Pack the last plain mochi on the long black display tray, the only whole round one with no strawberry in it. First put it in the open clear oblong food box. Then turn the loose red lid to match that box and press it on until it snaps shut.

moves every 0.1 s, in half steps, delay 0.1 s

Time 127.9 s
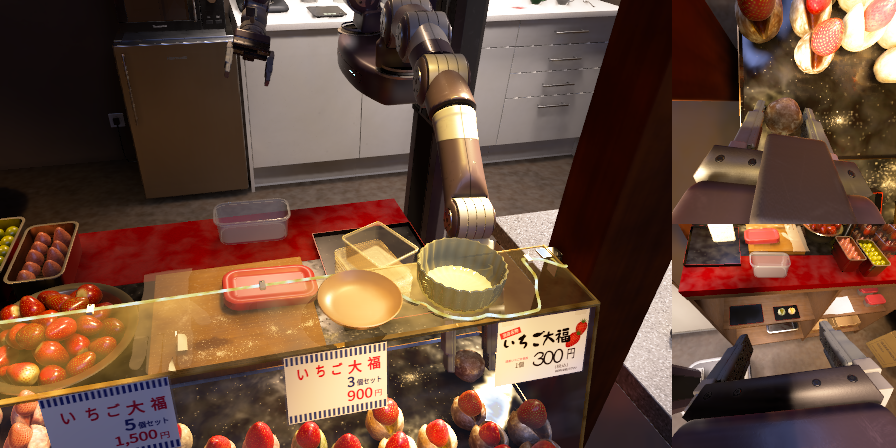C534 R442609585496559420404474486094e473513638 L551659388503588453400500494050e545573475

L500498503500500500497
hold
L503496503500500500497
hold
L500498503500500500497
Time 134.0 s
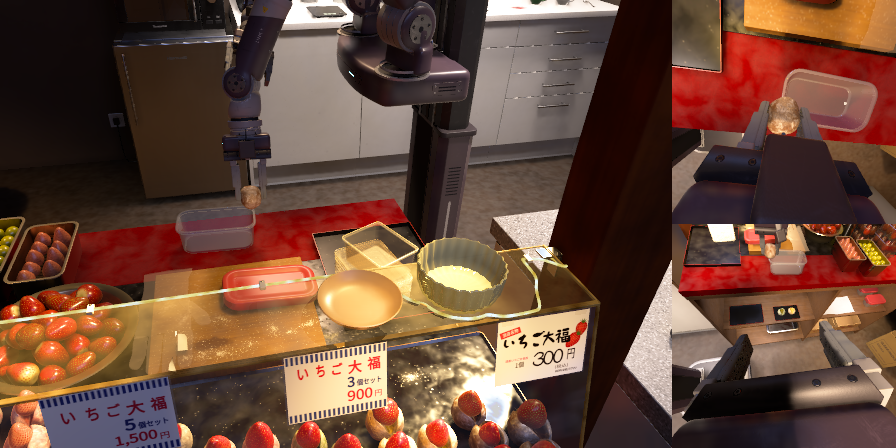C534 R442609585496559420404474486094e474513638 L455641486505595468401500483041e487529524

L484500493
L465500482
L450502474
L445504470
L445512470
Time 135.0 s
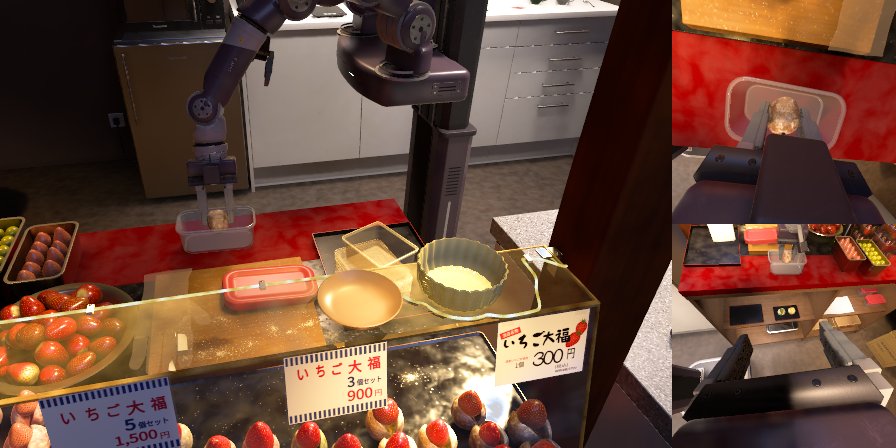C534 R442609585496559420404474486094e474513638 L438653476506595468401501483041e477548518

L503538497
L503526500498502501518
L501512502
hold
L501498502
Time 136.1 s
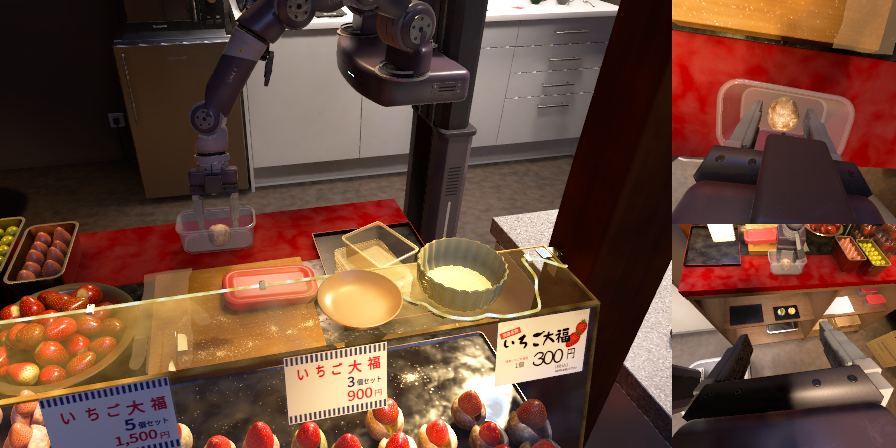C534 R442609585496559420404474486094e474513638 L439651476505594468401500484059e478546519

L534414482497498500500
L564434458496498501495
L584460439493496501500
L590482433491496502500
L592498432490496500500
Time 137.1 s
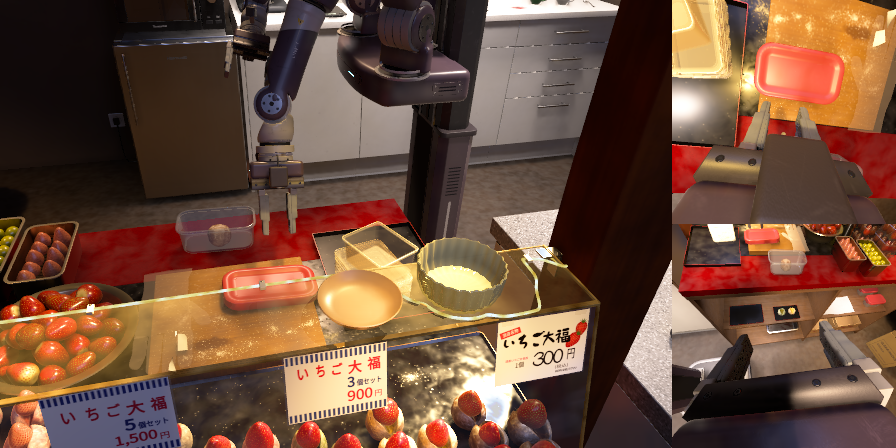C534 R442609585496559420404474486094e474513638 L477639446504590456402494479038e502533506

L569530451
L550542464496498501500
L532542476
L520532486
L509518495497500500500
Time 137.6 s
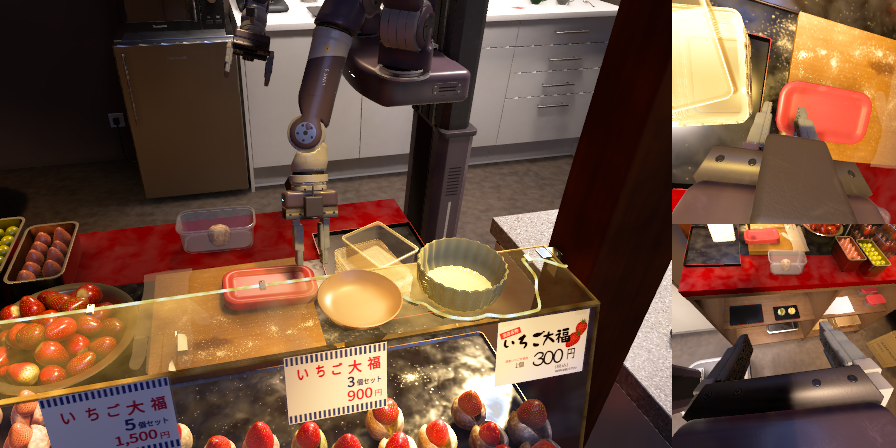C534 R442609585496559420404474486094e474513638 L489648437504589454403493478034e508541500

L506508501
hold
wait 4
L500498503
hold
hold
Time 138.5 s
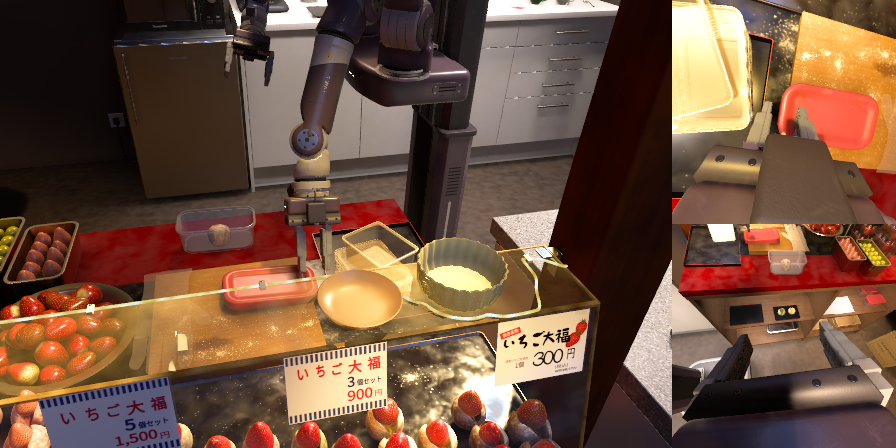C534 R442609585496559420404474486094e474513638 L489650437505588453403493478034e508543501

hold
L501498502
L500502500
L500506497500500500497
L500508497
L502508499
L502506499
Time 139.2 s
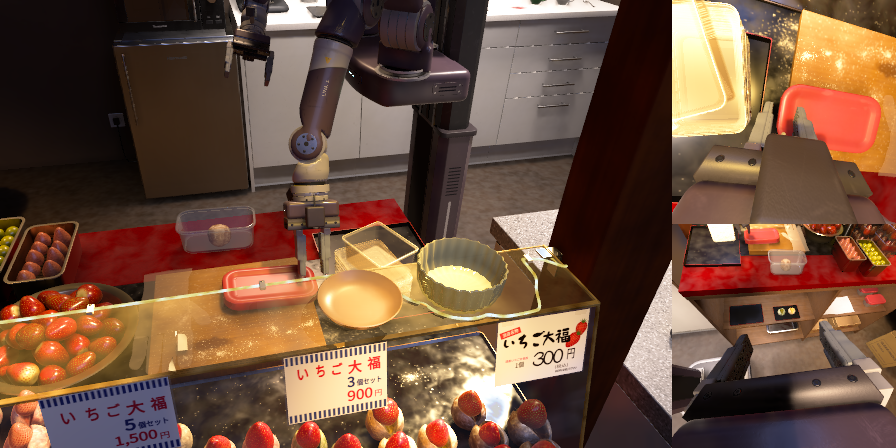C534 R442609585496559420404474486094e474513638 L489652436505588453403493478031e508545500

L502506499
L500506500
L501506502
L500506503
L501506502
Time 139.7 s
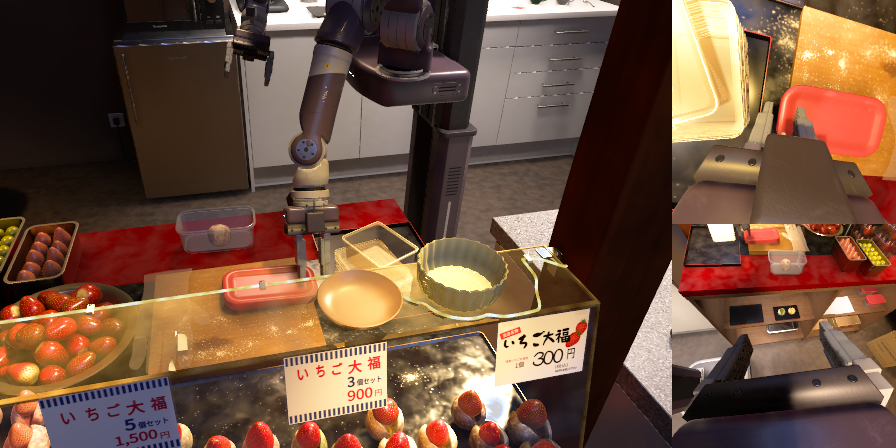C534 R442609585496559420404474486094e474513638 L489654435505588453403493478031e508547499

L501498502
hold
hold
hold
hold
hold
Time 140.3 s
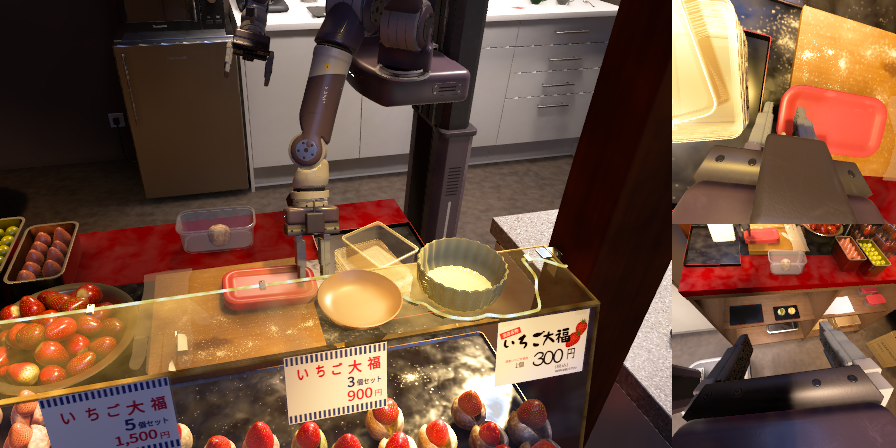C534 R442609585496559420404474486094e474513638 L489654435505588453403493478031e508547499

L503498503500500500469
hold
hold
L501498502
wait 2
L501478502
L498458504
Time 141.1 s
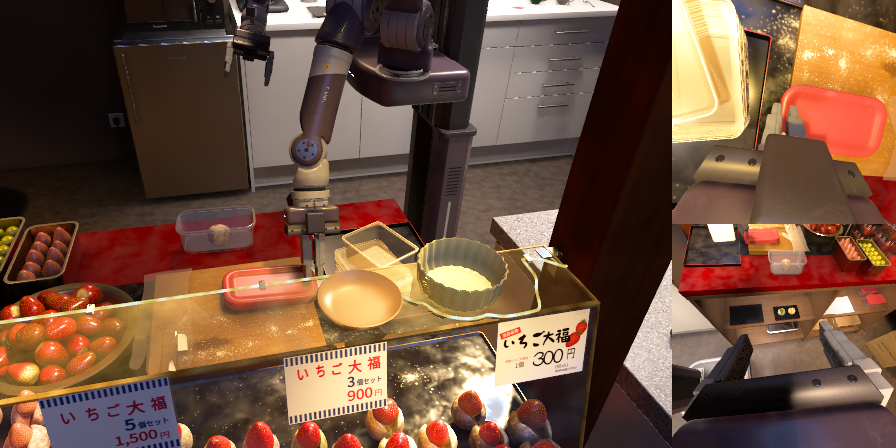C534 R442609585496559420404474486094e474513638 L489654436505588453403493478011e508546499

L493438514499500498500
L486426527
L473426546
L460436561502502499500
L452454573502502496500
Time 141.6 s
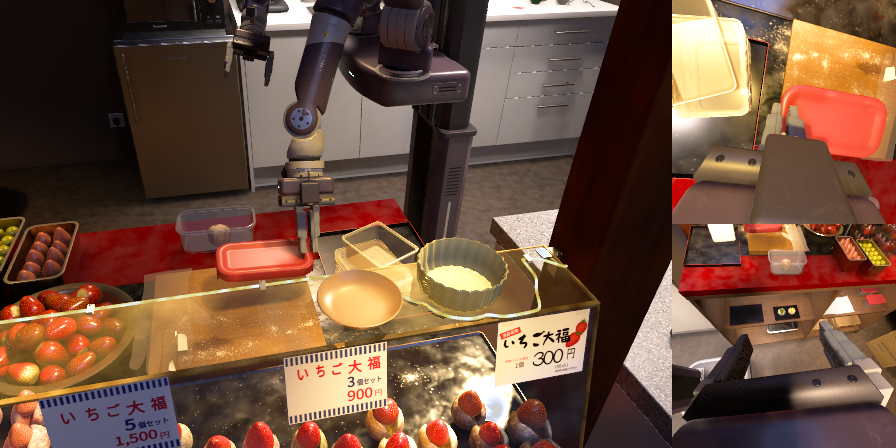C534 R442609585496559420404474486094e474513638 L485637442505588453403494478011e506531508

L447470580502502496500
L445484584502504496500
L445494587
L445498587500504497500
L445502584502504496500
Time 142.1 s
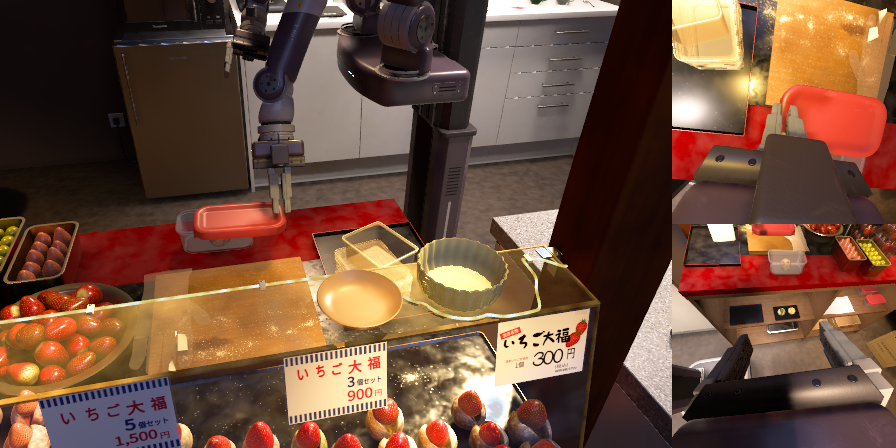C534 R442609585496559420404474486094e474513638 L470632463507588453402497481011e499527521

L450504575
L457508564502502499500
L470508548502502499500
L481506531
L490502516
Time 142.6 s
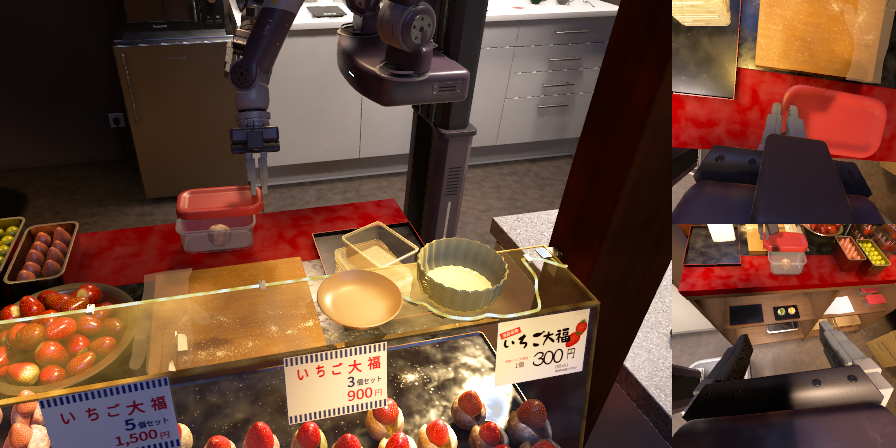C534 R442609585496559420404474486094e474513638 L460634479508588453401500483011e493529528

L495500509
hold
hold
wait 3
L503500500
hold
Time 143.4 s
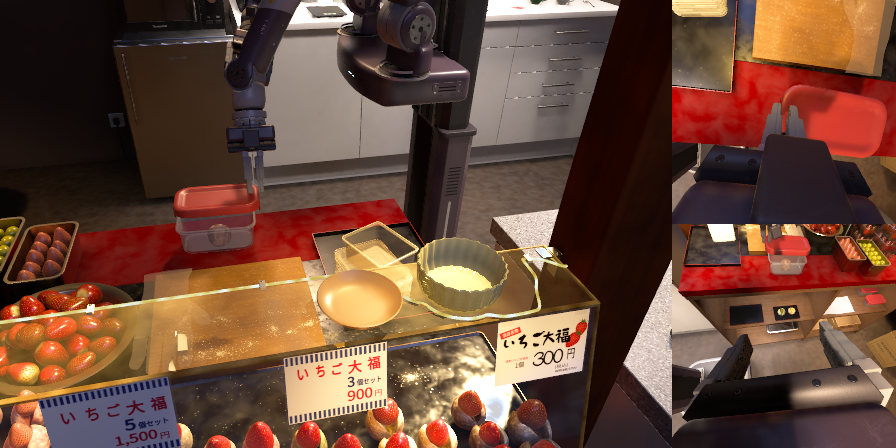C534 R442609585496559420404474486094e474513638 L458634481508588454401500483011e492529528

L503498500
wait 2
L499506498499502506500
L496516495500502513500
L500524497498500517500
L504526502497500518500
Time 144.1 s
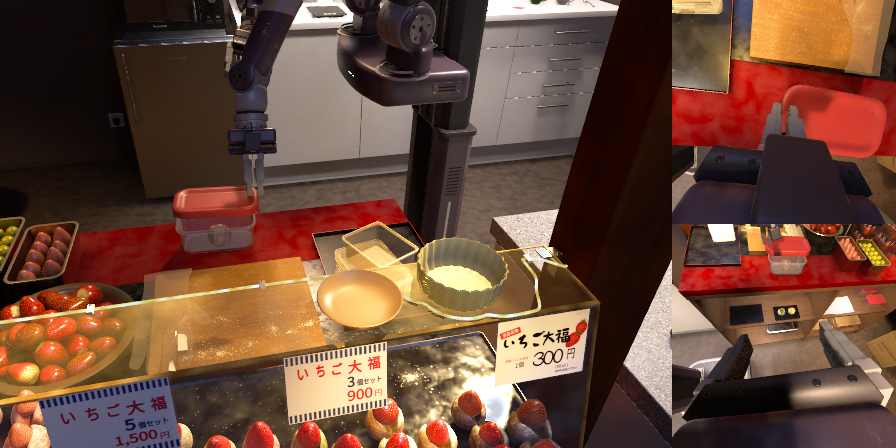C534 R442609585496559420404474486094e474513638 L458637480503589454401495484011e494531528

L505524503497500518500
L505520503497500515500e514516501
L504516502499500508500e503510497
L501512502e497510497
L494506499e495508497
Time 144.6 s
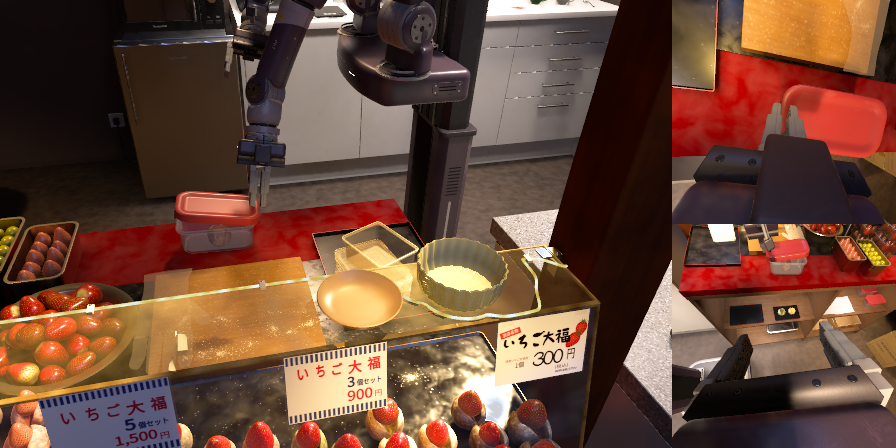C534 R442609585496559420404474486094e474513638 L459643480492587452403483484011e497535528

L490500500e490504498
L490498500500500497500e489502499
L493498501501500494500
L494498499501500494500
L494498499501500492500
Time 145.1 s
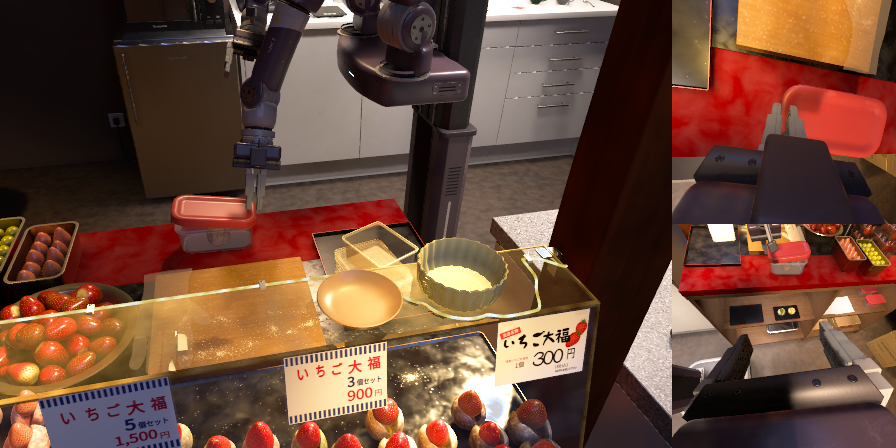C534 R442609585496559420404474486094e474513638 L456644480495588452402486484011e494536527

L497498500501500492500
L497498500501500492500
L497498500501502492500
L498500501502500490500
L498500501501500492500
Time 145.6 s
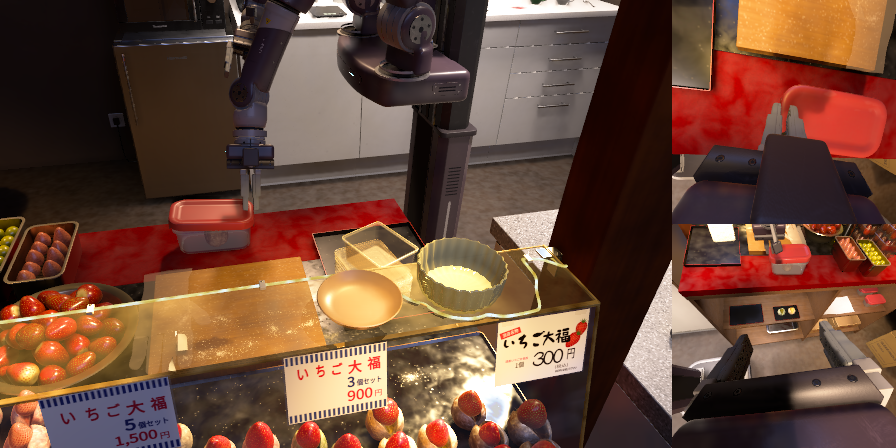C534 R442609585496559420404474486094e474513638 L455644479502588453401494484011e489536526

L498502501501500494500
L500502500501500494500
hold
hold
L501500502500500500500
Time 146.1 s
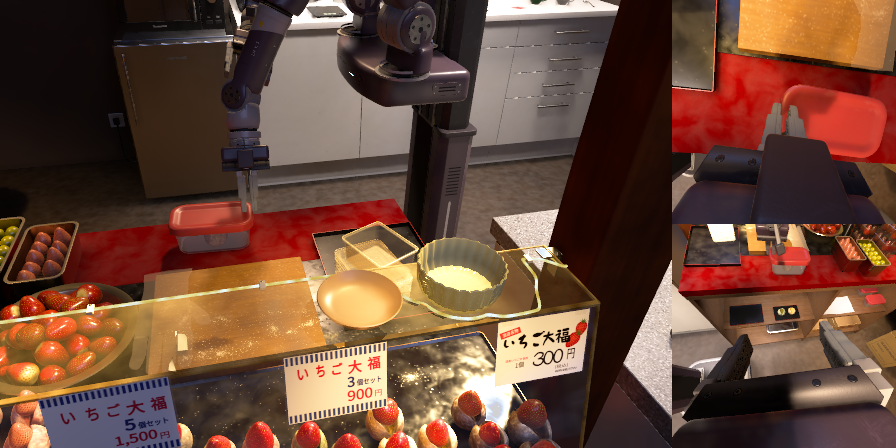C534 R442609585496559420404474486094e474513638 L455645479507589454401500484011e487537526

hold
L501498502
L501496502500500500517
hold
hold
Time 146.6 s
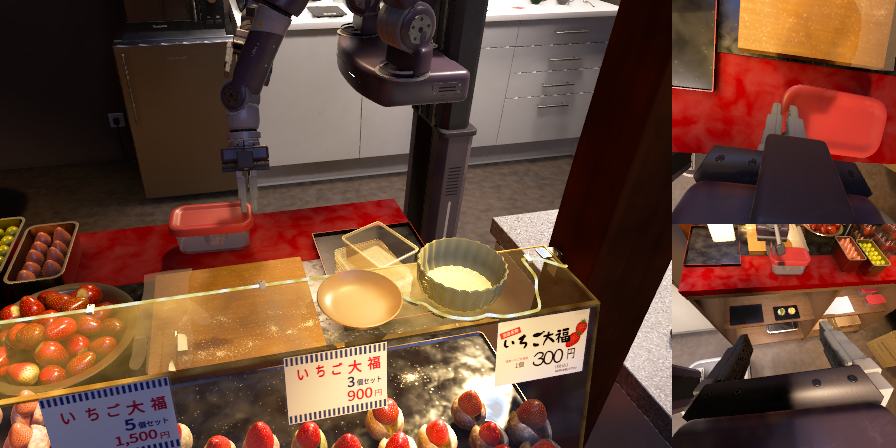C534 R442609585496559420404474486094e474513638 L455645479507589454401500484027e487537525

hold
L500496500500500500509
L494484499
L483474496500500500512
L457476486
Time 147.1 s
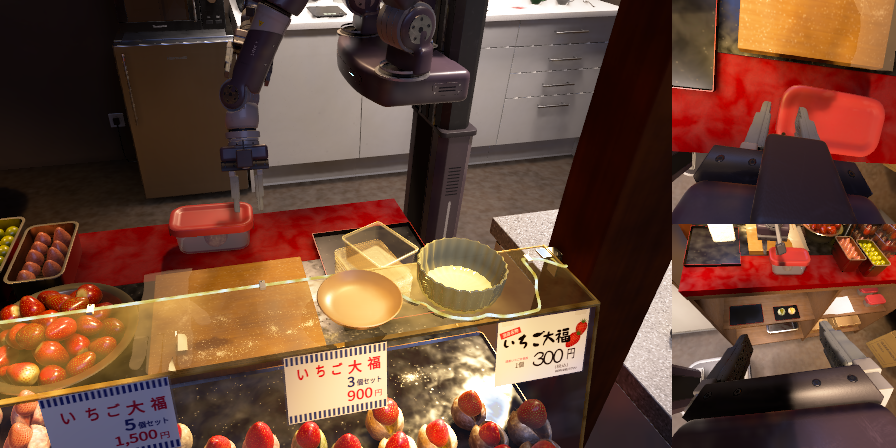C534 R442609585496559420404474486094e474513638 L454643479507589454401500484048e487536526

L437490480500500500510
L426500476
L430504478
L455512486
L479520494
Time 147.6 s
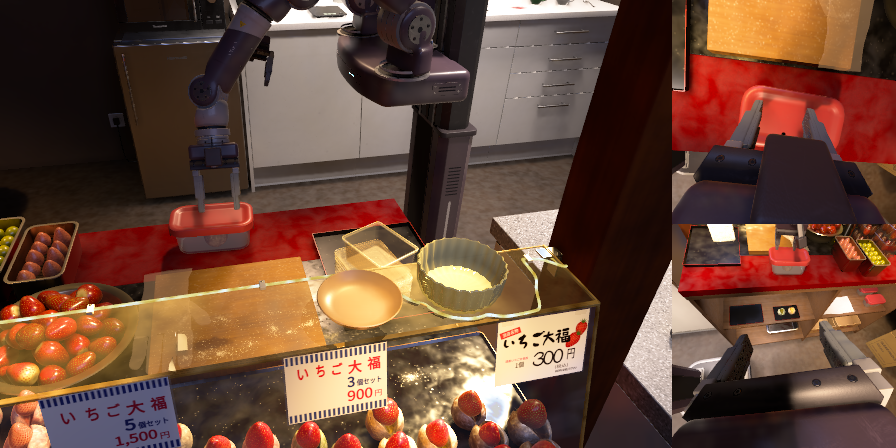C534 R441610585496559420404474486094e474513638 L437642474508589455401501484059e478544523

L494524499
L500524500
L501522502
L501530502500500500500
hold
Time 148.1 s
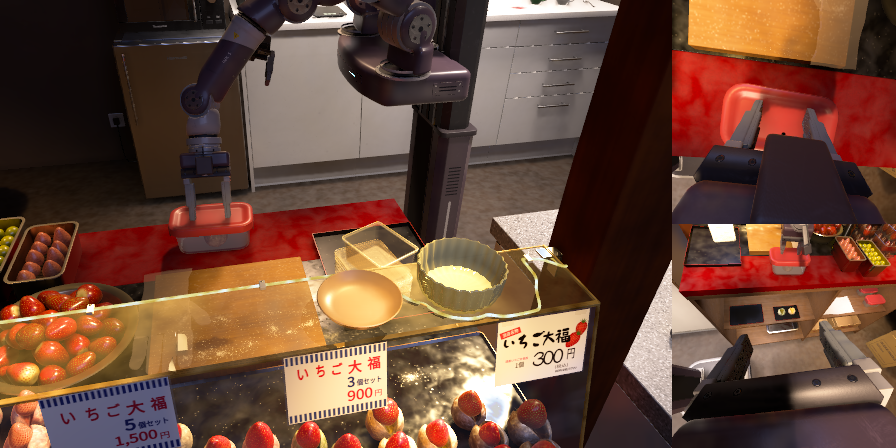C534 R442609586496559419404474486094e474513638 L436645473507588454401500484059e477548523

L503528500
hold
hold
L503508500
L503484503503500500512
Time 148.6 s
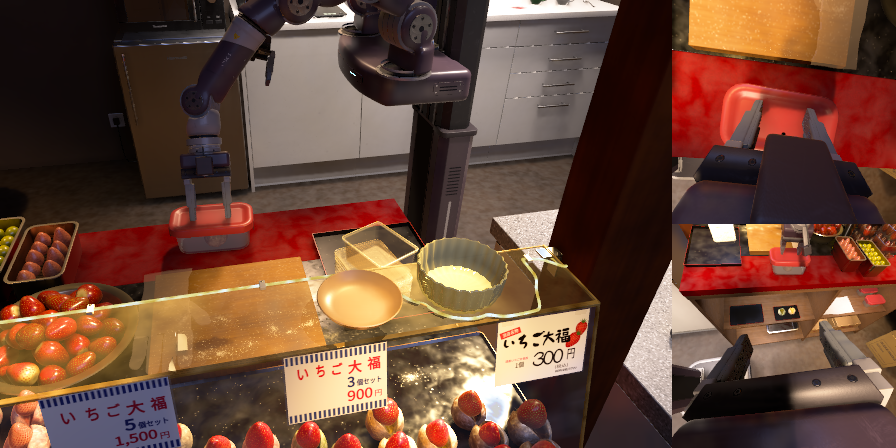C534 R442609586495559419404474486094e474513638 L436646473508588454401500484059e477548523

L500450510
L498416523500500500520
L500410534
L499416537500500500507
L499440530
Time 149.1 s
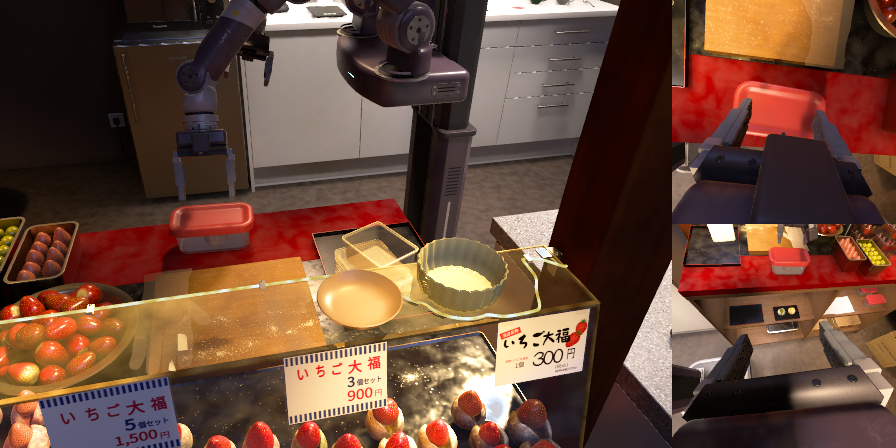C534 R442609585496559420404474486094e474513638 L435630478507589454401500484094e481534528

L498458523
L499480511
L501490504
hold
hold
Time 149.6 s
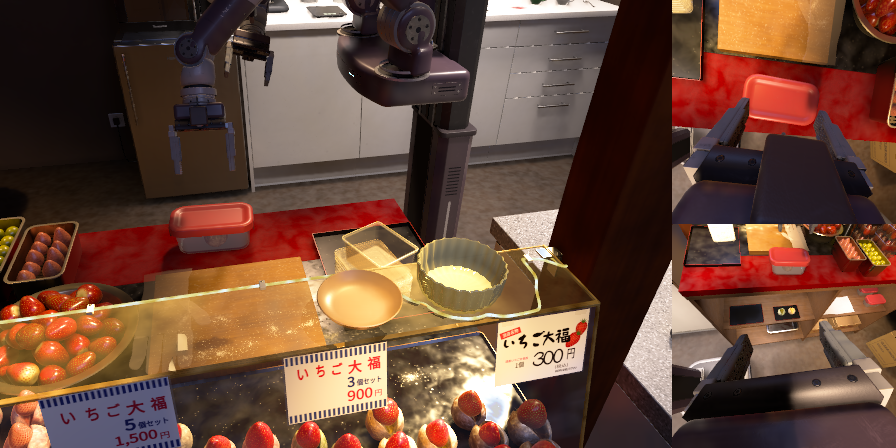C534 R442609585496559420404474486094e474513638 L434623482508589454401500484094e482530530

hold
hold
hold
hold
hold
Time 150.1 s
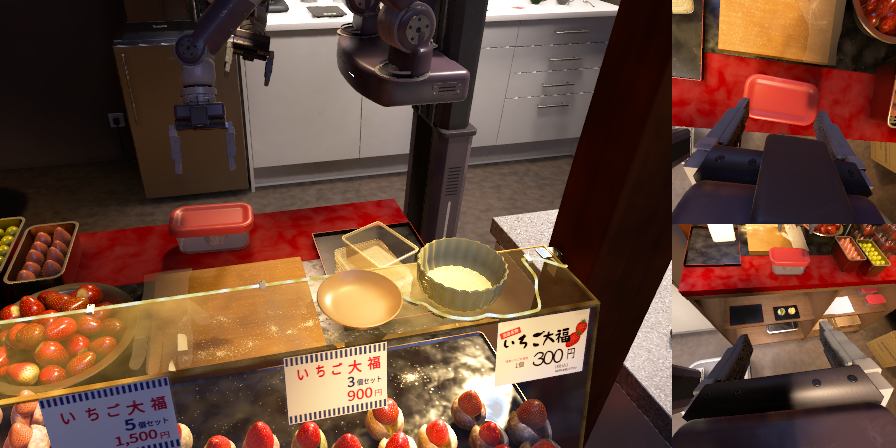C534 R442609585496559420404474486094e474513638 L434623482508589455401501484094e482530530

hold
hold
hold
hold
hold
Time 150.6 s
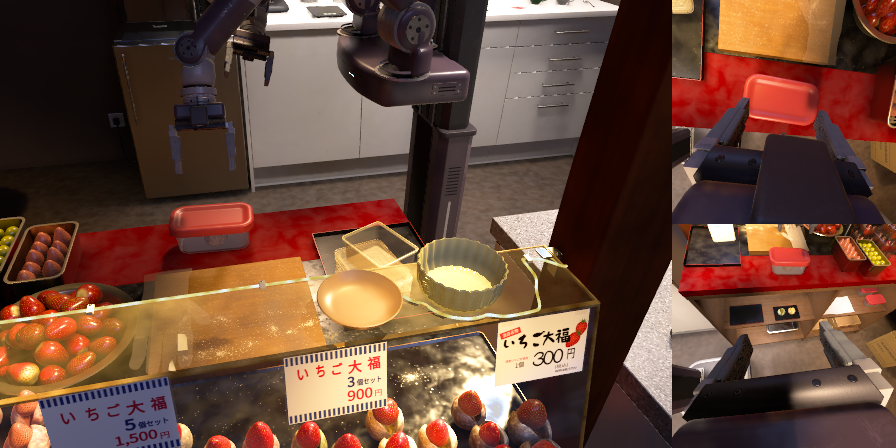C534 R442609585496559420404474486094e474513638 L434623482508589455401501484094e482530530

done
